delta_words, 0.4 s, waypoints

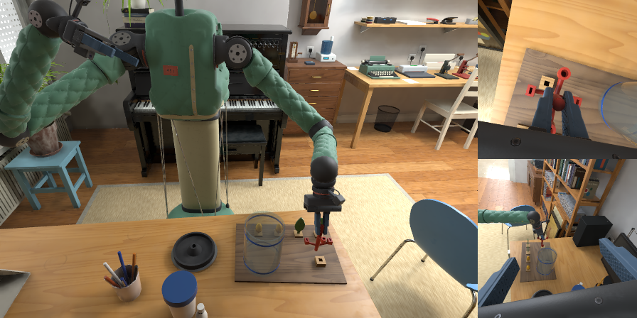R -295 154 708, 89 37 -25, -9 -39 -92, 110. L 286 678 611, 2 92 -40, -100 1 -5, 13. Camera 840, 1 55 84, 100 -2 0

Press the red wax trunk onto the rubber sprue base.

R right 0 tipaway 0 L left 126 up 63 away 83 tipaway 1 ccw 3 close 13
